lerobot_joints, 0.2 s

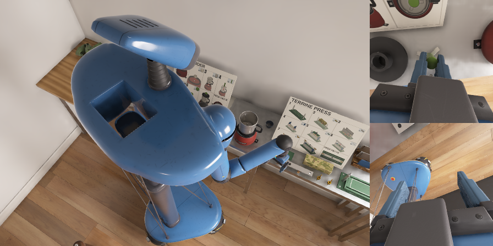R joints 23 1 113 0 -115 -23, 400 -353 173, 0 0 -100, 0 -100 0, 94. L joints -25 -14 107 -12 -71 30, 416 106 76, 42 2 -91, 5 -100 0, 19. Torso joints 800. Base. Camera -289 -542 1549, 32 43 -85, 74 -67 -6
{"right_j1.pos": 23.1, "right_j2.pos": 1.1, "right_j3.pos": 113.5, "right_j4.pos": 0.0, "right_j5.pos": -114.6, "right_j6.pos": -23.2, "right_grip.pos": 100, "left_j1.pos": -25.2, "left_j2.pos": -13.8, "left_j3.pos": 106.9, "left_j4.pos": -12.0, "left_j5.pos": -71.4, "left_j6.pos": 29.5, "left_grip.pos": 21, "t1.pos": 800.2, "forward.pos": 0.0, "left.pos": 0.0, "turn_left.pos": 0.0}

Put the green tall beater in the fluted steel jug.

{"right_j1.pos": 23.2, "right_j2.pos": 1.1, "right_j3.pos": 113.5, "right_j4.pos": 0.0, "right_j5.pos": -114.6, "right_j6.pos": -23.2, "right_grip.pos": 100, "left_j1.pos": -25.2, "left_j2.pos": -14.0, "left_j3.pos": 108.0, "left_j4.pos": -12.0, "left_j5.pos": -71.9, "left_j6.pos": 29.4, "left_grip.pos": 0, "t1.pos": 800.2, "forward.pos": 0.0, "left.pos": 0.0, "turn_left.pos": 0.0}
